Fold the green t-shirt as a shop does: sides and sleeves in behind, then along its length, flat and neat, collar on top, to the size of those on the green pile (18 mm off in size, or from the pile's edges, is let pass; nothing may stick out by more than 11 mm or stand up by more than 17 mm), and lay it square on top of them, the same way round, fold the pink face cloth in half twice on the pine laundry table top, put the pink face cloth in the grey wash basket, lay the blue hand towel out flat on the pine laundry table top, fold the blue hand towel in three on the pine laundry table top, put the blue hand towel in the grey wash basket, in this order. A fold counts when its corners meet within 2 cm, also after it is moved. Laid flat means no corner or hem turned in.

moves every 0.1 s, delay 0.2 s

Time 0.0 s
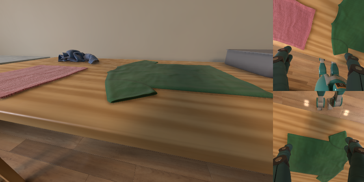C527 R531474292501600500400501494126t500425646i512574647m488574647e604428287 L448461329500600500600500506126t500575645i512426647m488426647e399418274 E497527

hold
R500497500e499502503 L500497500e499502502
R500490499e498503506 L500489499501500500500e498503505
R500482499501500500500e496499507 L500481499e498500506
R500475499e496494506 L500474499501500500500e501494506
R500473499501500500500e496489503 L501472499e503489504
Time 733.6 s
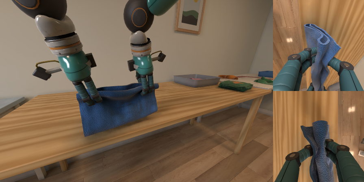C517 R506527344512592537543529414002t500490646i512509648m488510648e557435292 L467526323512592537457471585003t500514646i512492648m488494648e406436264 E491517

R497482515495493495500 L502483506494494496500
R498482517495492495500 L504482506495491496500
R498482518495490495500 L508482506496490495500
R498483519496488495500 L509484505496489495500
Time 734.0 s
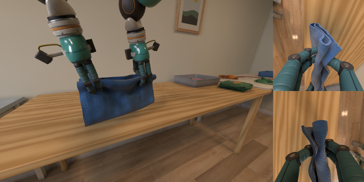C517 R505519350516594530553517417002t500490646i512509648m488510648e554437293 L468518326515594530447482583003t500514646i512492648m488494648e406435264 E491517

R498484519497487495500 L510485504496487496500
R499486518498486495500 L512486504497486496500
R500487517498486496500 L514487503498486496500
R500489515499487496500 L515489501499487496500
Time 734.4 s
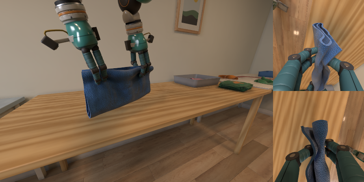C517 R504513357517595528566510426002t500490646i512509648m488510648e550440294 L472512328516595527434490574003t500514646i512492648m488494648e410433264 E491517

R500491513500487497500 L515492500500487497500
R501494511500487497500 L516494500500488497500e516489501
R502495510500487497500 L518495499500488498500e518490502
R502495510500487498500 L518495500500487498500e518491502
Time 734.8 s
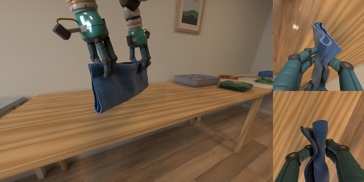C517 R504508364516594530582504442002t500490646i512509648m488510648e548442294 L479507328516594529419496558003t500514646i512492648m488494648e416429265 E491517

R502495509500488498500 L519496500500487498500
R503495509500488498500 L520496501500487498500
R502496508500488498500 L519496501500488498500
R503498508500489499500 L517498501500489499500e523492501
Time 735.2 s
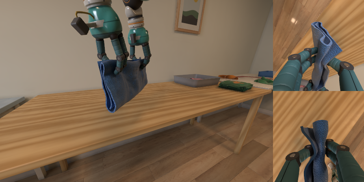C517 R505506368514594532590502457002t500490646i512509648m488509648e549443295 L487506328513594532410498543003t500514646i512492648m488494648e424425267 E491517

R502498507501490499500 L515498502501490499500e524490499
R502498505501491499500 L515498502501491499500e521495501
R502499504500492500500 L513500501500492500500
R501499504500493500500 L510500502500494500500
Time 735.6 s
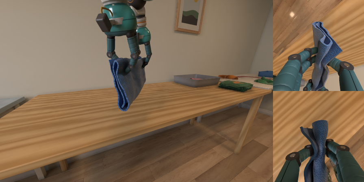C517 R506505371510593534596500472002t500490646i512509648m488509648e550443295 L494505329510593534404500528003t500514646i512493648m488494648e434423267 E491517

R501501503500495500500 L508500502501495500500
R501501502501497500500 L506499501501496500500
R501500500501498500500 L504499500
R500499500500499500500
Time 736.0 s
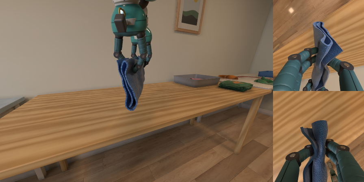C517 R506505373507593535598500481002t500490646i512509648m488509648e552444296 L498505330506593535402500518003t500514646i512493648m488494648e439422267 E491517

hold
hold
hold
hold
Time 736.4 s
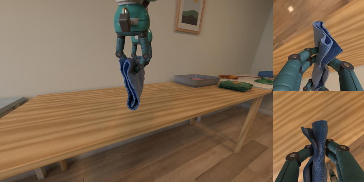C517 R506505373506593535598500482002t500490646i512509648m488509648e552444296 L499505330506593535402500518003t500514646i512493648m488494648e440422267 E491517

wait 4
R500499500 L500499500
R500497499 L500498500
R500497499e504497502 L500497500e497501501
Re507500506 Le494505503
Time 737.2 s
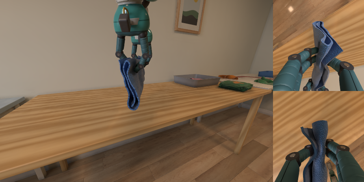C517 R506505373506593535598500482002t500490646i512509648m488509648e552444295 L499504330506593535402500518003t500514646i512493648m488494648e439422267 E491517

Re509505508 Le492509505
Re509503505 Le492508502
R500495499e507506505 L500496499e493510502
R500500499e505510505 L500500499e494513502
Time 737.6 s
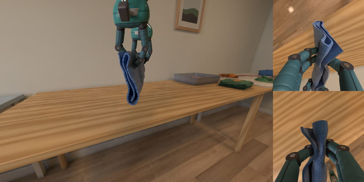C517 R506496373506593535598500482002t500490646i512509648m488509648e555436299 L499495330507593535402500518003t500514646i512493648m488494648e436417270 E491517

R500499501e504509503 Le495512501
R500499500e502508502 L500500500e496511501
R500499500500500500500e501506501 Le498508501
Re501505501 L500501500
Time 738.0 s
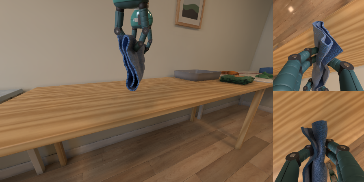C517 R506487374506593535598500482002t500490646i512509648m488509648e557431302 L498487331506593535402500518003t500514646i512493648m488494648e434414272 E491517

hold
L500501500
hold
hold
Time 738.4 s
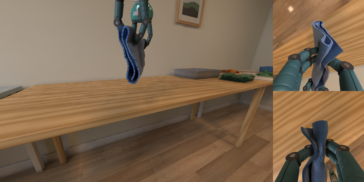C517 R506484375506593535598500482002t500490646i512509648m488509648e557430302 L498484332506593536402500518003t500514646i512493648m488494648e433412272 E491517

hold
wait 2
B500499500
B501498501
B501496501
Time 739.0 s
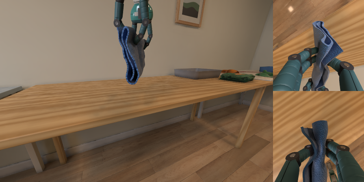C517 R506484375506593535598500482002t500490646i512509648m488509648e557430302 L498484332506593535402500518003t500514646i512493648m488494648e434412272 E491517

B501495501
B501494502
B502493502
B503491502
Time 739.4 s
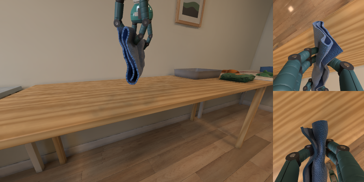C517 R506485375506593535598500482002t500490646i512509648m488509648e557430302 L498484332506593535402500518003t500514646i512493648m488494648e434412272 E491517

B503490503
B503489503
B503487503
B503486504
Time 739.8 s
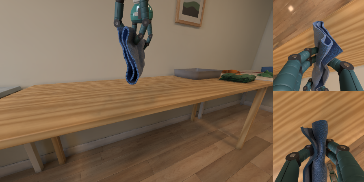C517 R506485375506593535598500482002t500490646i512509648m488509648e558430303 L498484332506593535402500518003t500514646i512493648m488494648e434412272 E491517

B503485505
B504484505
B505483504
B505482505
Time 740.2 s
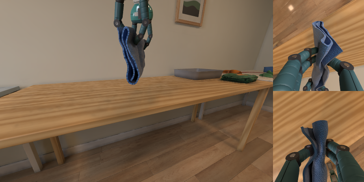C517 R506485375506593535598500482002t500490646i512509648m488509648e557430302 L498484332506593535402500518003t500514646i512493648m488494648e433412272 E491517

B505481506
B505479506
B506478506
B506477506
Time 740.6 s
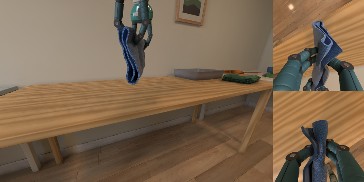C517 R506485375507593535598500482002t500490646i512509648m488509648e557430302 L498484332506593535402500518003t500514646i512493648m488494648e434412272 E491517

B506476506
B506475507
B507474508
B507473508
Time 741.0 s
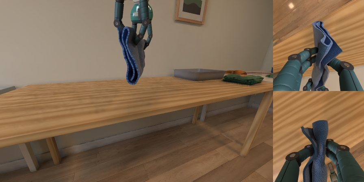C517 R506485375507593535598500482002t500490646i512509648m488509648e558430303 L498484332506593535402500518003t500514646i512493648m488494648e435412272 E491517

B507472507
B507472507
B508471508
B508470509
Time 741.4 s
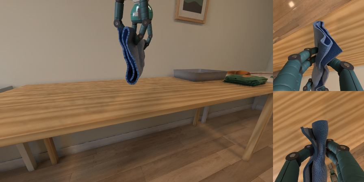C517 R506485375506593535598500482002t500490646i512509648m488509648e558430303 L498484332506593535402500518003t500514646i512493648m488494648e435412273 E491517

B508468509
B509467509
B509467509
B509467510
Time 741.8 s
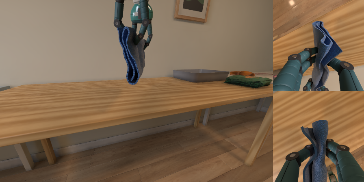C517 R506485375506593535598500482002t500490646i512509648m488509648e557430302 L498484332506593535402500518003t500514646i512493648m488494648e433412272 E491517

B509466510
B509465510
B509464510
B509463510
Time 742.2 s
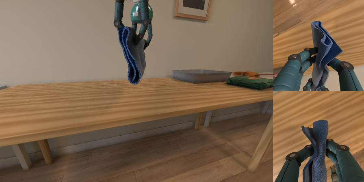C517 R506485375507593535598500482002t500490646i512509648m488509648e559430303 L498484332506593535402500518003t500514646i512493648m488494648e435412273 E491517

B510463510
B510462511
B510462511
B510462511
